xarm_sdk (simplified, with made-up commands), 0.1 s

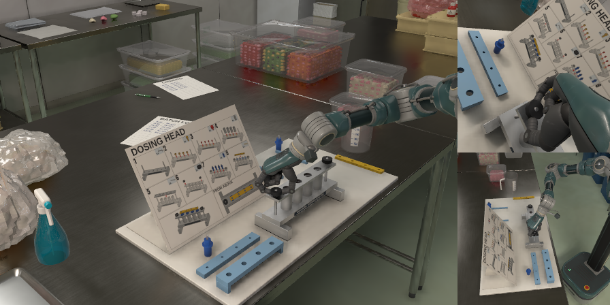R 505 -215 127, 0 0 -100, 100 9 0, 13, tips 15 27 106, 18 66 107, 6 43 65, -10 41 58, -21 40 52. Base. Camera 343 966 861, 22 -87 -45, -97 -24 -1
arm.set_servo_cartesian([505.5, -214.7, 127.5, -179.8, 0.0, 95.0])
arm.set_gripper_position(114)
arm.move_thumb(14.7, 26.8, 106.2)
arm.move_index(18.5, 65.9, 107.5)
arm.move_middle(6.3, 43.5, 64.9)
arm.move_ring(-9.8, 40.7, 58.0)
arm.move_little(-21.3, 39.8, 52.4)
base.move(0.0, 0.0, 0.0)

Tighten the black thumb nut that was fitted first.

arm.set_servo_cartesian([505.8, -215.1, 128.9, -180.2, 0.2, 73.7])
arm.set_gripper_position(1)
arm.move_thumb(19.4, 40.9, 100.1)
arm.move_index(20.4, 51.0, 100.3)
arm.move_middle(6.3, 43.5, 64.0)
arm.move_ring(-9.9, 41.0, 57.5)
arm.move_little(-20.9, 39.8, 51.8)
base.move(-0.1, 0.0, 0.0)
